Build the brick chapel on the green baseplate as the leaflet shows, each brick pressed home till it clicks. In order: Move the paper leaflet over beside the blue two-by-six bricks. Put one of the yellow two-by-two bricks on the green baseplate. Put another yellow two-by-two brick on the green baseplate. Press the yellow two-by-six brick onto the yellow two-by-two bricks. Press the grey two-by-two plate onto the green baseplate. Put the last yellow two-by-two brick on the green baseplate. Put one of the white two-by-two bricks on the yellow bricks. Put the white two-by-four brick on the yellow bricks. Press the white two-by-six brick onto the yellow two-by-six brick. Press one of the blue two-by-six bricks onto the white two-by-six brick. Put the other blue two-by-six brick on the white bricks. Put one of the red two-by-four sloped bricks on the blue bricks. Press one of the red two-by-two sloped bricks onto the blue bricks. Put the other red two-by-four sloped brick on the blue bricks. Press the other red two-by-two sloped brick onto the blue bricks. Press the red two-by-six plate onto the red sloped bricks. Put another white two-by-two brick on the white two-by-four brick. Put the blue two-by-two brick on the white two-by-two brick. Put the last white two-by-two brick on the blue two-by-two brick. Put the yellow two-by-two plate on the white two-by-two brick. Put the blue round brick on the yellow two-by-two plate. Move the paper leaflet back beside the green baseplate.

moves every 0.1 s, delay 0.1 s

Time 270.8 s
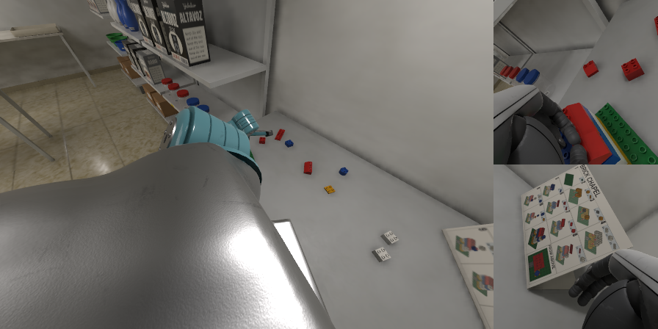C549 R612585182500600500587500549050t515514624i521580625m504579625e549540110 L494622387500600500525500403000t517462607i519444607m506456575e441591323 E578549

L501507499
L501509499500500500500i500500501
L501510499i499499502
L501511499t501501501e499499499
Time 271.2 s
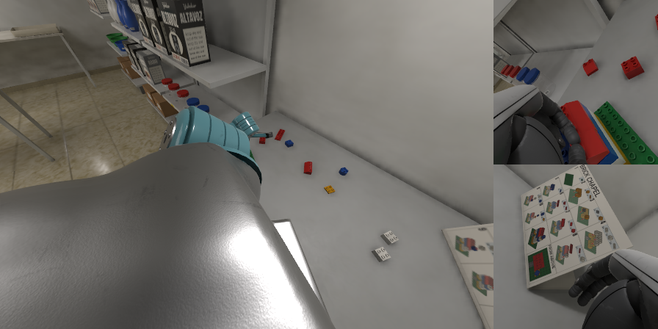C549 R612586182500600500587500549050t515514624i521580625m504579625e549540110 L494624387500600501526501403000t517461605i519445606m506456575e441592322 E578549

L501513498t501500501i499500501m500500499
L501515497t501498500i500502500m500500497
L501516497t502496499i501504499
L500516498t502494498i501506498m500500497
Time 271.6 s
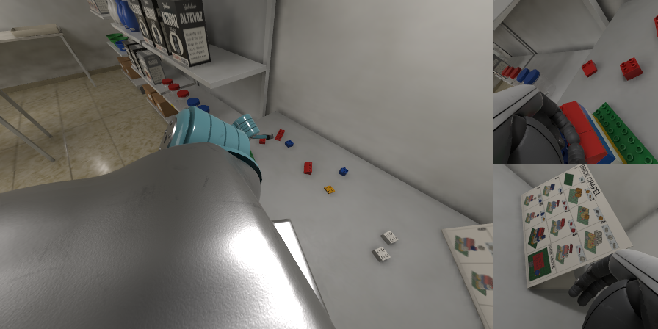C549 R612586182500600500587500549050t515514624i521580625m504579625e549540110 L495625387500600502526502403000t516460604i519445605m506456574e441591323 E578549

Lm500500497
Lm500500497
Lt503495500i501505500m500500497
Lt503494499m500500497
L499511500m500500497
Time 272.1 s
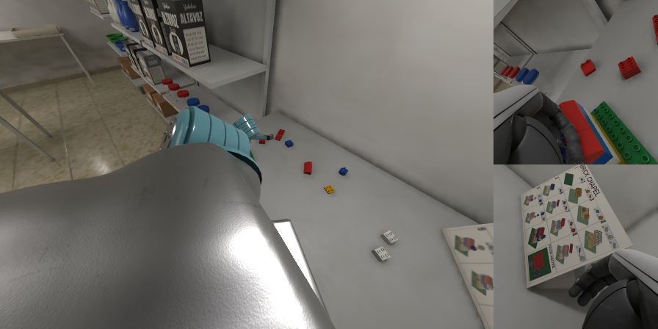C549 R612586182500600500587500549050t515514624i521580625m504579625e549540110 L495625387500600502526501403000t516458602i520447604m506456569e441592322 E578549

L498508500m500500497
L498506501m500500497
L497503501t502495499m500500497
L497501501t501503504i499496504m500500509
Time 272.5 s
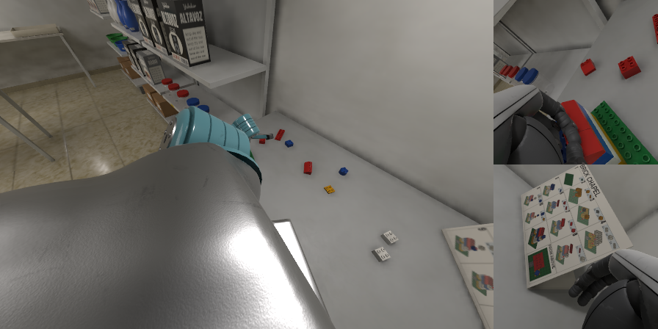C549 R612586182500600500587500549050t515514624i521580625m504579625e549540110 L495625387500600501526501403000t516459603i520448604m506456565e441591322 E578549

L497498501t501504504
L498495501t501504504m500500509
L499493501t501504503
L500494500t500501500i499499500
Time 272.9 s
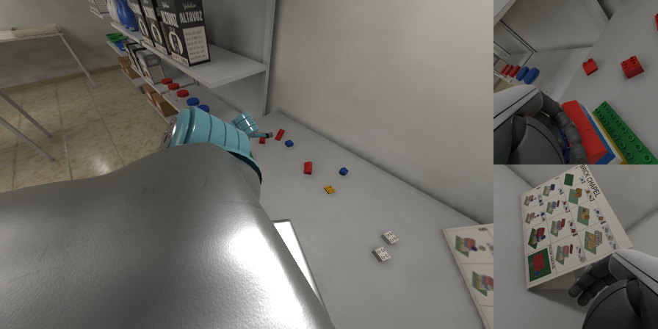C549 R612586182500600500587500549050t515514624i521580625m504579625e549540110 L494624387500600500526500403000t518462607i520445608m506456573e441591322 E578549

Li499500500
L500500500t499499499
Lt500499499
hold
hold
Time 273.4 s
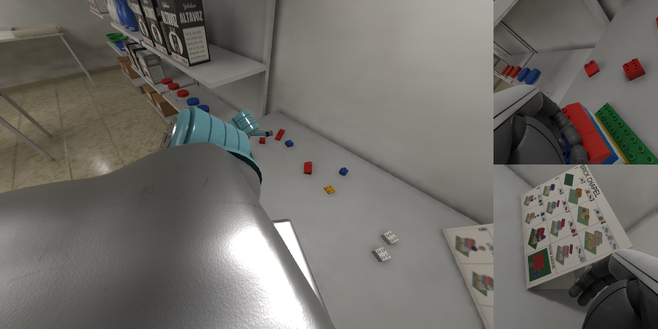C549 R612586182500600500587500549050t515514624i521580625m504579625e549540110 L494622387500600500526500403000t517462607i519444608m506457574e441591323 E578549

L498501504
L496501507
L497501506
hold
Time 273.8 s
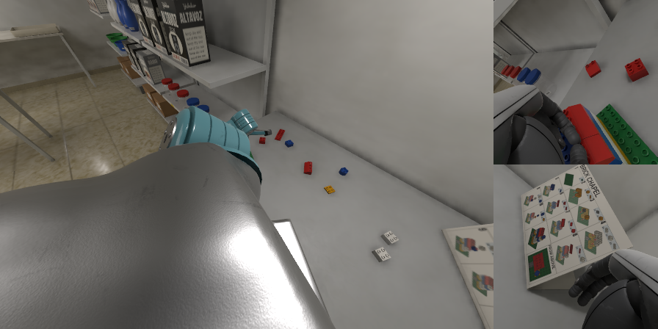C549 R612586182500600500587500549050t515514624i521580625m504579625e549540110 L493622388500600500526500403000t518462606i519444608m506457574e441591323 E578549

hold
hold
L500502499
L500504499
L500505499500501500500
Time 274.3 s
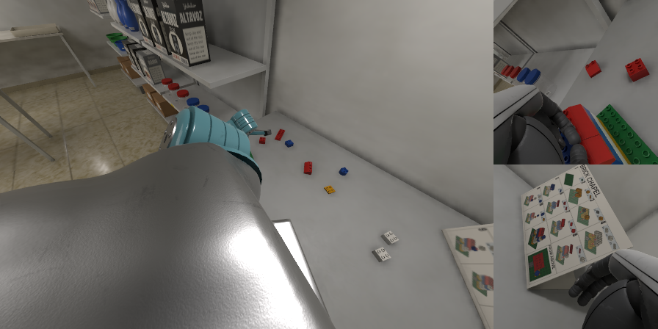C549 R612586182500600500587500549050t515514624i521580625m504579625e549540110 L493623389500600500526500403000t518462606i519444608m506457574e441591323 E578549

L501505499
L501505499
L502506499
L502508499
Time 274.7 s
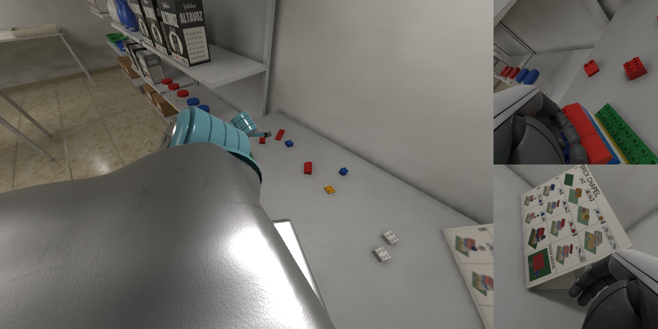C549 R612586182500600500587500549050t515514624i521580625m504579625e549540110 L493624389500600501525501403000t518461606i519444607m506457574e441591322 E578549

L502510499
L501511498t500501502
L501513498
L502515498t501502503i499499503
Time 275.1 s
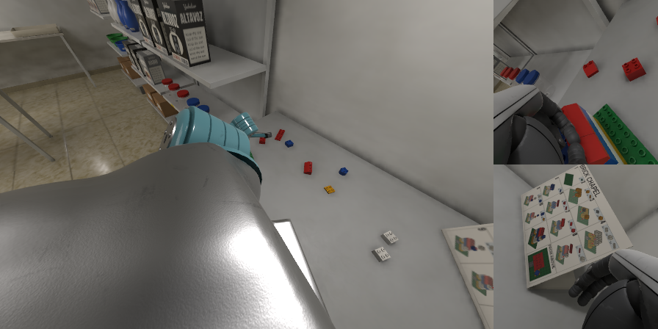C549 R612586182500600500587500549050t515514624i521580625m504579625e549540110 L494625389500600502525501403000t517460604i519445606m506457574e441591323 E578549

L502517498
L501517498t502503505
Li499498504
Lt504506507
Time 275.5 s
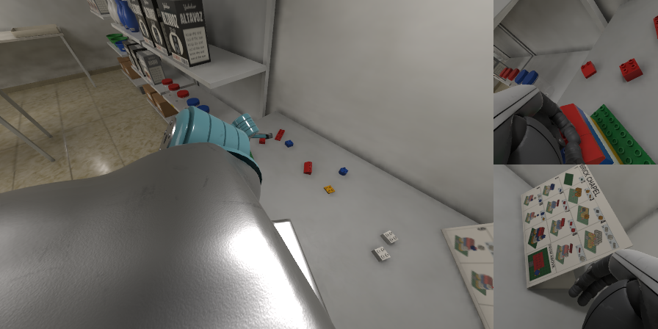C549 R612586182500600500587500549050t515514624i521580625m504579625e549540110 L495625389500600502525502403000t515458602i519445608m506457574e442592323 E578549

Lt505507507
Lt505508508
L499516498t506508508
L499517498t506509509
Lt507510509i499498502
Lt507511510
Lt507512510i499498502
Lt505510508i499496503
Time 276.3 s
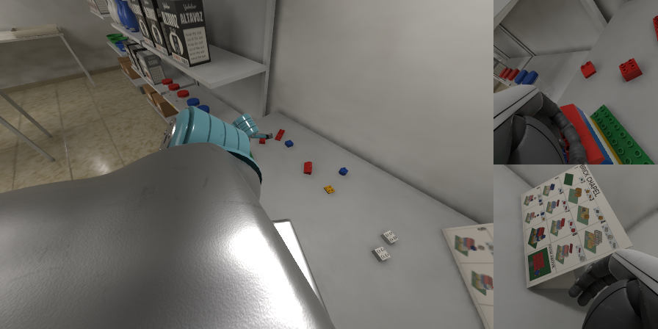C549 R612586182500600500587500549050t515514624i521580625m504579625e549540110 L495625389500600502524502403000t519461606i519446607m506457574e442592323 E578549

Lt504510508
L498513499t504511508e498499499
L497510500i499496503
L496506500t503512508
L496503500t502511507
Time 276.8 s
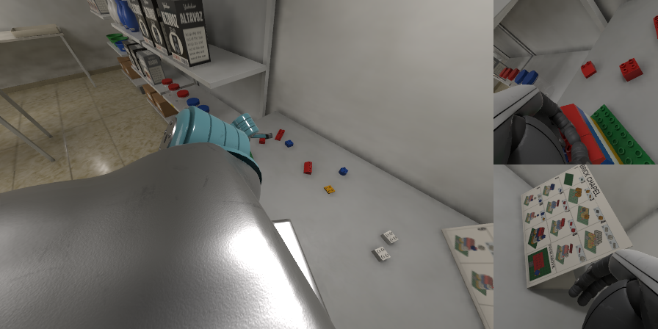C549 R612586182500600500587500549050t515514624i521580625m504579625e549540110 L495625389500600502525501403000t520461606i519445608m506457574e441591323 E578549

L496500500t500508504i499497502
L496497500t496505502
L498494501t498502500
L499492501t497498498i500501499
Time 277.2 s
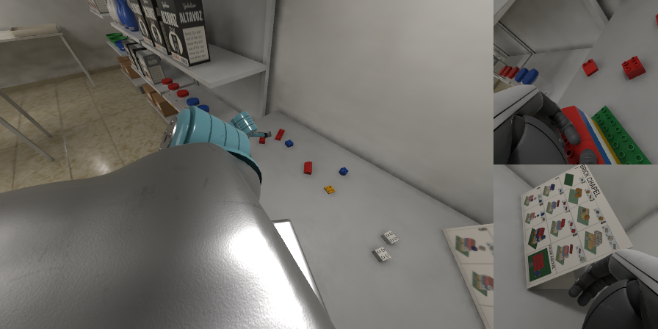C549 R612585182500600500587500549050t515514624i521580625m504579625e549540110 L493624388500600500525500403006t522470612i518442610m506456574e440591322 E578549

L500494500t497493496i501503498
Lt497492495
hold
hold
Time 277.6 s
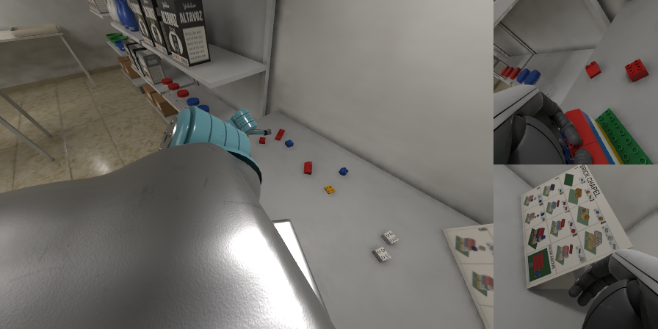C549 R612585182500600500587500549050t515514624i521580625m504579625e549540110 L493622388500600500525500403000t518465609i519444609m506457574e440590323 E578549

L500495500
L502489500
L510482499500502500500
L521480497500504500500
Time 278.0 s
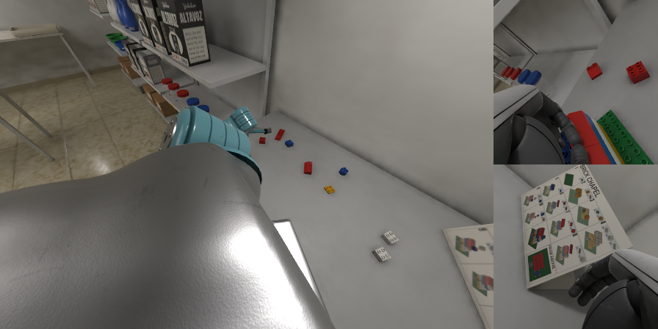C549 R612586182500600500587500549050t515514624i521580625m504579625e549540110 L493620388500600500525500403000t518462607i519444608m506457574e441590324 E578549

L535483494500507500500e517496525
L546489492500509500500e523496529
L551495492499510500500e528497529
L553499492499510500500
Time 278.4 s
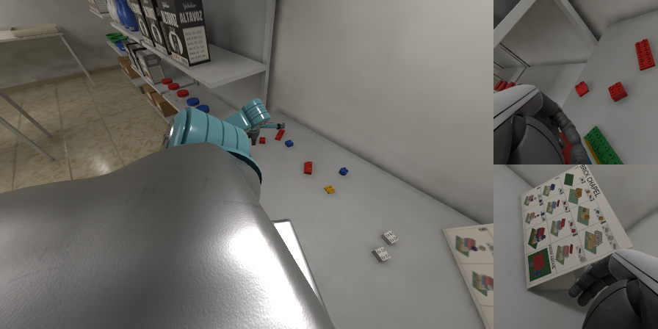C549 R612585182500600500587500549050t515514624i521580625m504579625e549540110 L507613386500600500516500401000t518462607i519444608m506457574e447588333 E578549

L553500491500511500500
L552500491500511500500
L552500491500511499500
L553501491500510499500
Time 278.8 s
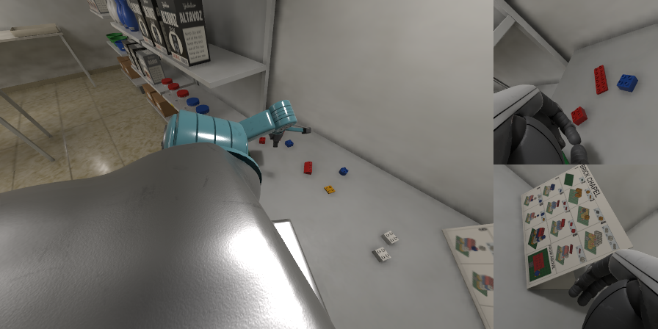C549 R612585182500600500587500549050t515514624i521580625m504579625e549540110 L532612382499600500498500400000t518462607i519444608m506457574e466587346 E578549

L553502491500510499500
L552504491500511499500e539497509
L551510491499511499500e537499504
L548516492499510499500
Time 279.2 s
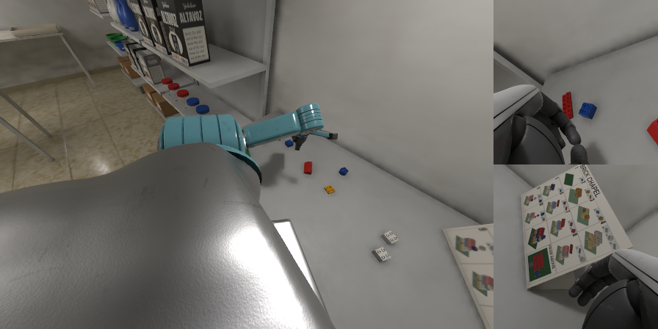C549 R612585182500600500587500549050t515514624i521580625m504579625e549540110 L552613379499600500485500401000t518462607i519444608m506457574e478587350 E578549

L538524493500508499500
L526528495500505499500
L514526497500503499500
L506519498
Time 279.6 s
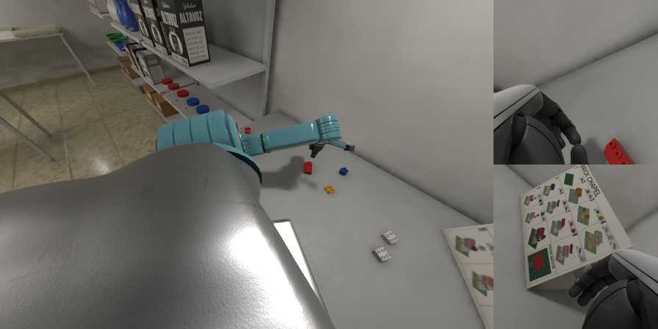C549 R612586182500600500587500549050t515514624i521580625m504579625e549540110 L568622376499600500475500403000t518462607i519444608m506457574e490589348 E578549

L501511499
hold
hold
hold
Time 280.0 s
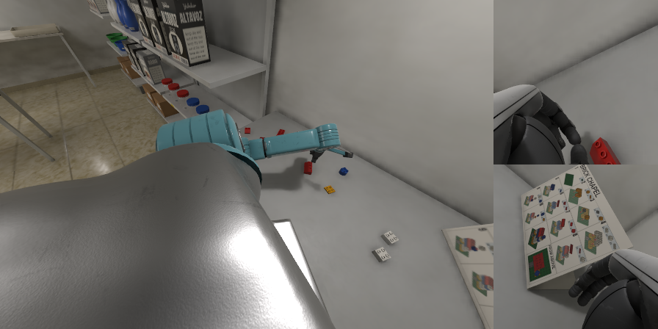C549 R612586182500600500587500549050t515514624i521580625m504579625e549540110 L570628376500600500473500404000t518462607i519444608m506457574e490591346 E578549

Lt500501501i499498502
Lt500508508i497489511
Lt499525517i496470517
Lt498541516i496458513
Lt500537509i499464504
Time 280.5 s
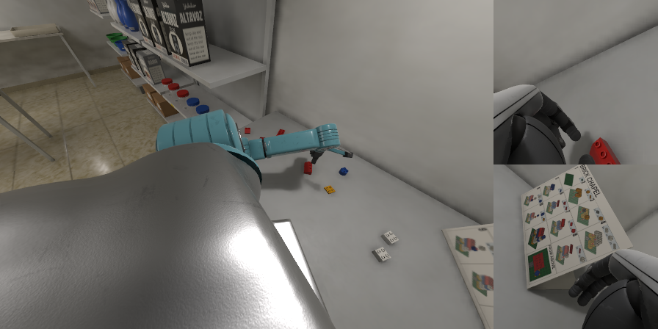C549 R612586182500600500587500549050t515514624i521580625m504579625e549540110 L570628376500600500473500404022t517477620i515423624m506457574e490591346 E578549

Lt499525500i501481498
Lt499513498i502493498
Lt498506498
hold
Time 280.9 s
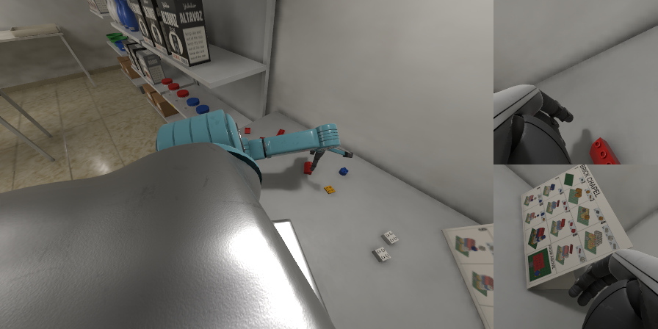C549 R612586182500600500587500549050t515514624i521580625m504579625e549540110 L570628376500600500473500404069t516510623i515396624m506457574e490591346 E578549

Li500498499
hold
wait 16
L500505499t500491501i499503500
L500510498t500490501i499504500
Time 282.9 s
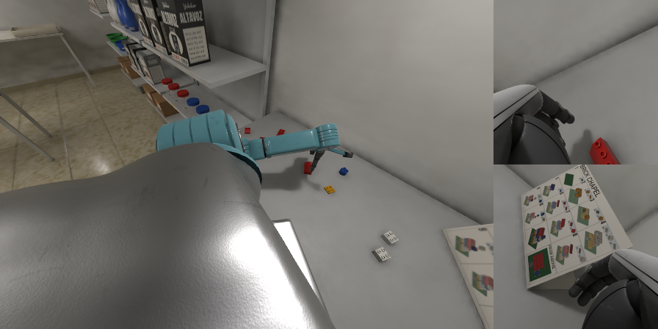C549 R612586182500600500587500549050t515514624i521580625m504579625e549540110 L570628376500600500473500404069t515512623i516399625m506457574e490591346 E578549

L500517497499501500500t500491501
L499521498i500499499
L499521499i500497498
L500517500i500496498
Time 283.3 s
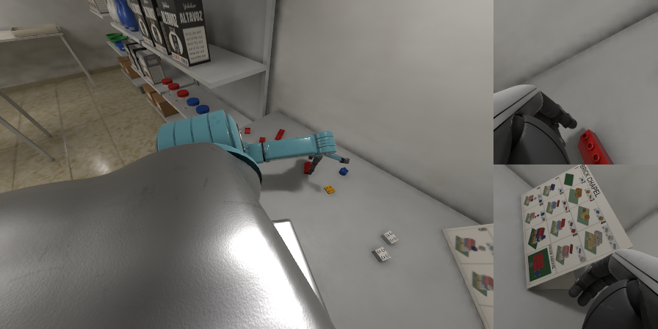C549 R612586182500600500587500549050t515514624i521580625m504579625e549540110 L569635375500600499472499404055t515502624i515407627m506457574e490593344 E578549

L500511500t500496501i500494499
L500506500t500487501i500504501m500500498
Lt500501500i500496498m499500500
Lm500500501
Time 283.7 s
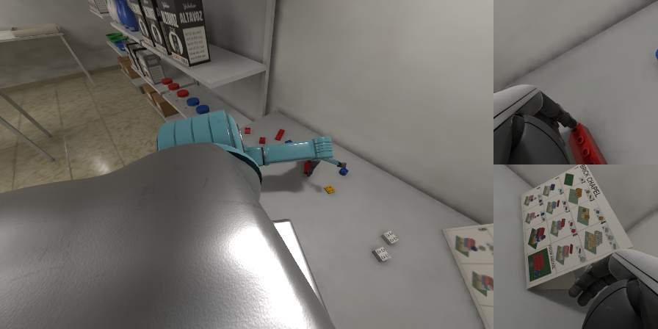C549 R612586182500600500587500549050t515514624i521580625m504579625e549540110 L569639375500600499473499404048t515495625i515407627m506456574e489594343 E578549

Li500496498m500500501
Lt500497501i500502501
Lt500498500i500502500
Lt500492500i500507500
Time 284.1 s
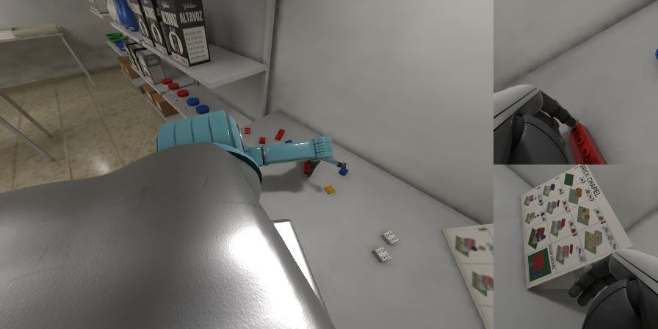C549 R612586182500600500587500549050t515514624i521580625m504579625e549540110 L569639375500600499473499404053t515499625i515405626m506457574e489594343 E578549

Lt500492499i500508499
Lt500491499i500509499
Lt500492500i500510500
Lt500501500i500499500
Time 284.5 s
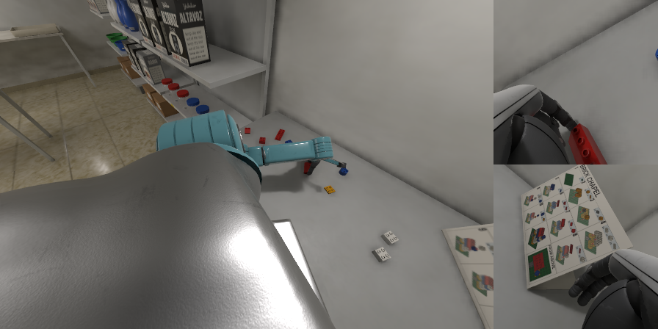C549 R612586182500600500587500549050t515514624i521580625m504579625e549540110 L569639375500600499473499404040t515490624i515414625m506456574e489594343 E578549

Lt500495500i500505500m500500499
Lt501487499i501512499m500500497
L500499500t501482498i502518498
L500494500m500500497
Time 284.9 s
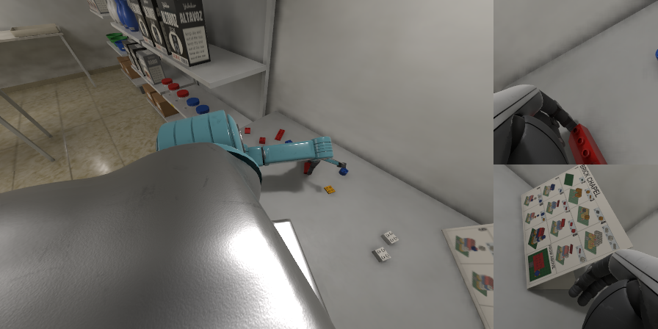C549 R612586182500600500587500549050t515514624i521580625m504579625e549540110 L569639375500600499473499404038t515489624i515416625m506456572e489594343 E578549

L500487500t501481498i501518499m500500497
L499476500m500500497
L497467501m500500497e499490511
L491460502500498500500i501518498m500500497e495487514
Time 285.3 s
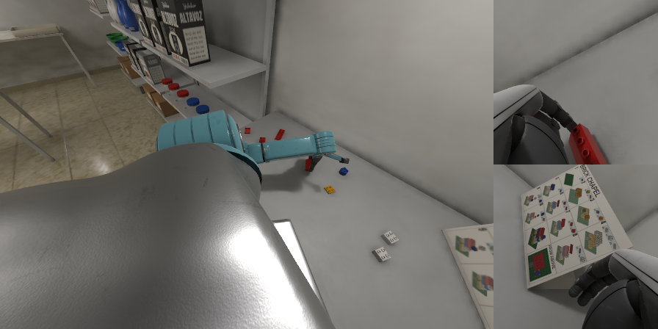C549 R612586182500600500587500549050t515514624i521580625m504579625e549540110 L569632375500600499473499404038t515489624i515416626m506456569e489593344 E578549

L482458503500496500500
L471462505500495500500m500500497
L462470507500494500500
L456481508500493501500m500500497
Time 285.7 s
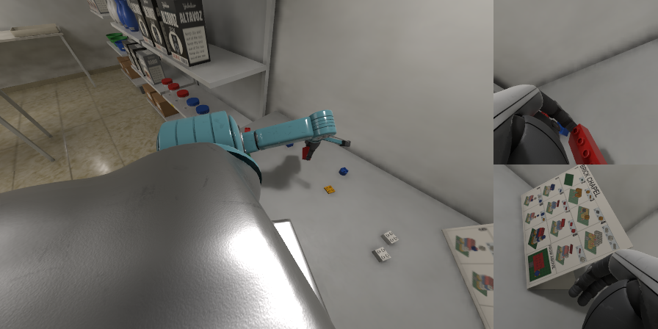C549 R612586182500600500587500549050t515514624i521580625m504579625e549540110 L560615377501600500478500402038t515489624i515416625m506456566e485587349 E578549

L452489508499492501500
L450495508499491501500
L449499508500491501500m500499499
L448500509500491501500
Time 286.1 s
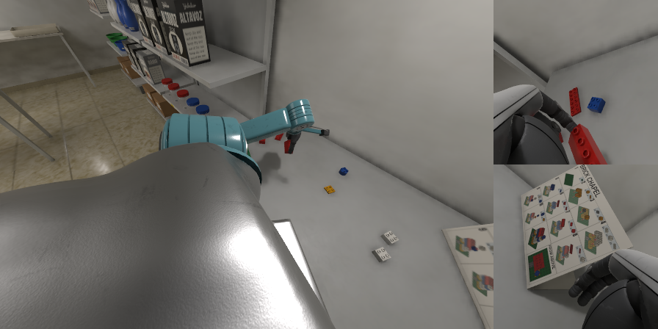C549 R612586182500600500587500549050t515514624i521580625m504579625e549540110 L537611380501600500491500400038t515489624i515416625m506456563e465586347 E578549

L448500509500491501500
L449500508500491501500
L449500508500491501500e467501477
L449500509500491501500e468499476
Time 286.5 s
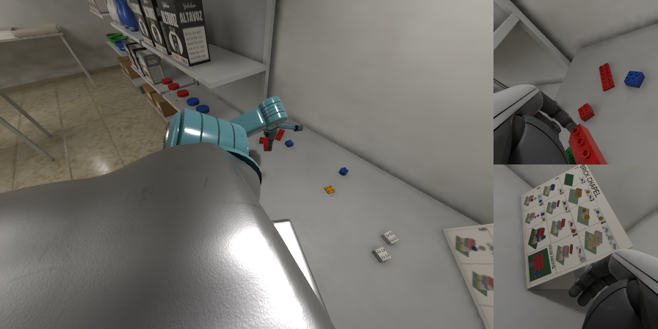C549 R612586182500600500587500549050t515514624i521580625m504579625e549540110 L518610383501600499502499400038t515489624i515416625m506455563e454587340 E578549

L450501509500491501500e471499475
L450503508500491500500e474500473
L451505508500492500500e476499473
L459509507500493501500
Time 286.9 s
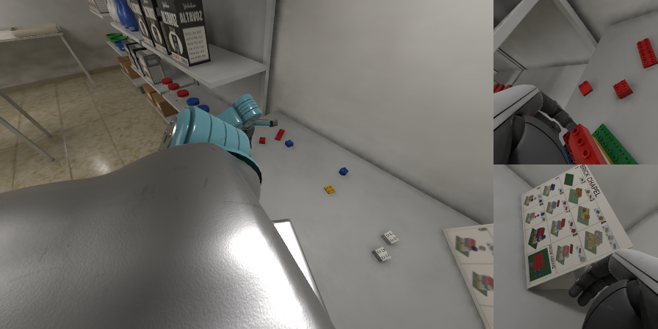C549 R612586182500600500587500549050t515514624i521580625m504579625e549539110 L497611387501600499515499401038t515489624i515416625m506455563e442587329 E578549

L469512505500494501500
L482513503
L492511501
L498507500
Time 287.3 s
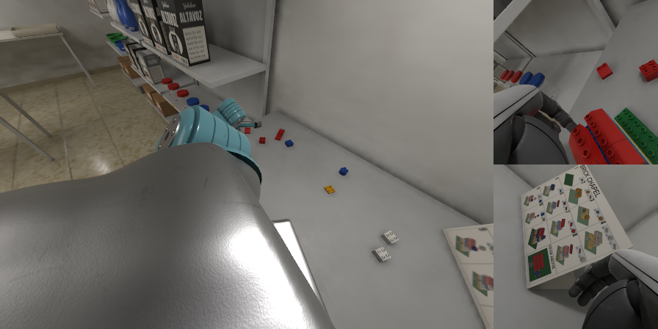C549 R612585182500600500587500549050t515514624i521580625m504579625e549540110 L485615389501600499521499402038t515489624i515416625m506455563e436587321 E578549

hold
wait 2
L500501500
L499503500500499500500
L499507500
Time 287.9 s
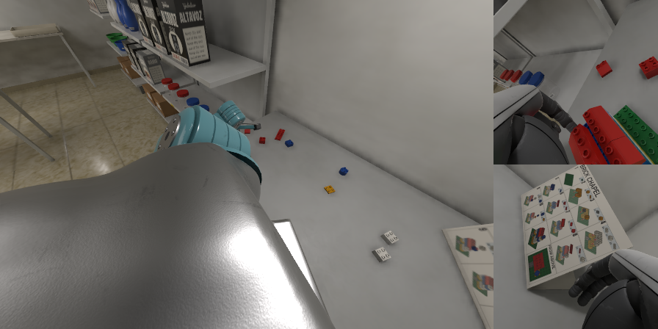C549 R612585182500600500587500549050t515514624i521580625m504579625e549540110 L485617389500600499521499402038t515489624i515416625m506455563e435588319 E578549

L500509500
L500510500
L501509500
L501506500
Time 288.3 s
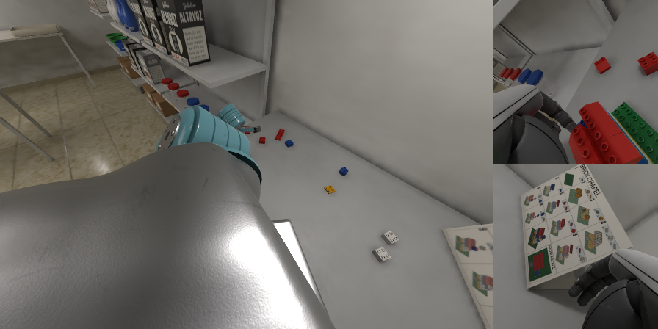C549 R612585182500600500587500549050t515514624i521580625m504579625e549540110 L485620389500600499522499402038t515489624i515416625m506455563e436588318 E578549

L501503500
L501501500
L501501500
hold
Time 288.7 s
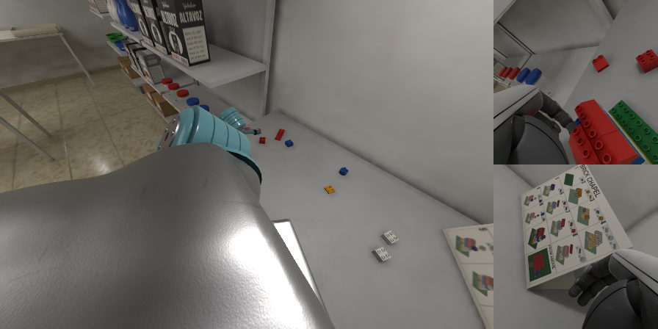C549 R612585182500600500587500549050t515514624i521580625m504579625e549540110 L485622389500600499522499402038t515489624i515416625m506455563e436589318 E578549

L500500501
L499500501
L499500500
L499501499
